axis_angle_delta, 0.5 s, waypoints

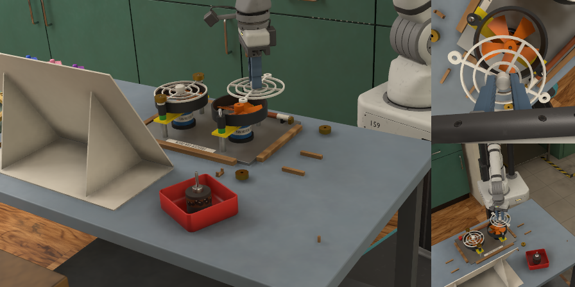R 498 -120 147, 1 0 -100, -56 -83 0, 20. Base. Camera 1481 894 699, -58 -68 -44, -74 67 -7

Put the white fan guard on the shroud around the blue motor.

position: 2.1 -3.2 -1.1; rotation: 0.01 -0.02 -1.00 10.3; gripper: 0.0
base: 0.1 0.0 0.0
